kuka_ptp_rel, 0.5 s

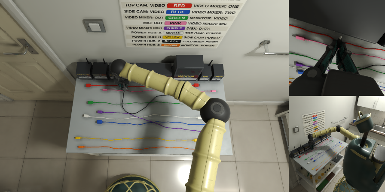R joints 92 25 79 87 -88 -80 65, 818 -11 47, 1 -1 -100, -6 -100 0, 11. Torso joints 618. Base. Camera 371 -115 1119, 33 -1 -94, -4 -100 0

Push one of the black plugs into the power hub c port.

PTP_REL {A1 0.20, A2 -0.22, A3 -0.21, A4 -0.50, A5 0.32, A6 0.09, A7 -0.33}
GRIP(0.1)
SET_torso({t1 -1.7})
